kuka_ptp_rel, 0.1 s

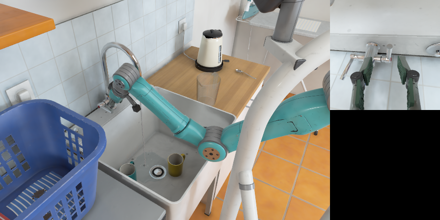R joints -59 42 88 -18 -100 8, 754 621 429, 50 24 -83, -64 75 -16, 46. Camera -142 590 1086, 77 -16 -62, -20 -98 0

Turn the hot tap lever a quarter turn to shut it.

; hold
